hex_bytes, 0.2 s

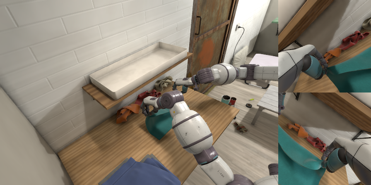R 205 720 875, -17 98 14, -74 -22 64, 2, tips 22 51 151, 31 73 155, 5 73 154. L -15 691 672, -25 97 5, 71 21 -67, 0, tips 22 -53 151, 30 -72 155, 6 -66 152. Base. Camera 844, -7 61 79, 99 11 0

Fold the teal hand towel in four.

7EA86388A82A7FF805FFF80080080080080080080080080081B7A48857CE81C81FFFF800800800800800800800800800800800800
